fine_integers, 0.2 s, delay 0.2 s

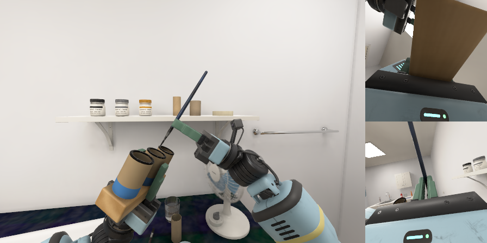R 563 14 1279, 1 84 53, 100 0 -1, 8. L 502 67 1206, 0 -45 89, 29 85 43, 50. Base. Head 0 4. Camera 228 1 1310, 100 0 -7, 0 -100 0
56309,1372,127949,-7911,-7758,-14180,832,50182,6697,120561,4645,657,-2910,4955,0,0,0,12,691

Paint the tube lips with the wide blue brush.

55996,233,130735,-7939,-7835,-14112,0,50104,6569,120809,4676,604,-2908,3960,-7,3,0,4,697
